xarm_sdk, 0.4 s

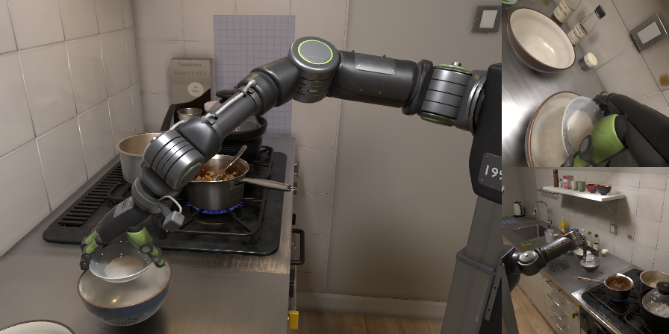R 606 -380 97, -18 -11 -98, 80 -60 -8, 83, tips 18 -1 114, 25 117 99, 7 117 105, -11 117 100, -30 99 89. Camera 814 208 513, -58 -72 -38, -78 62 0
arm.set_servo_cartesian([606.2, -379.7, 96.8, -175.3, 11.1, 54.1])
arm.set_gripper_position(850)
arm.move_thumb(17.8, -1.2, 113.7)
arm.move_index(25.4, 116.8, 98.8)
arm.move_middle(6.6, 117.4, 104.7)
arm.move_ring(-11.0, 117.5, 99.9)
arm.move_little(-29.7, 98.6, 89.1)

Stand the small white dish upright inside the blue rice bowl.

arm.set_servo_cartesian([605.0, -380.0, 98.8, -175.4, 11.2, 54.1])
arm.move_thumb(18.1, 4.6, 114.9)
arm.move_index(25.0, 113.1, 100.8)
arm.move_middle(6.6, 116.9, 104.9)
arm.move_little(-29.3, 98.5, 89.1)
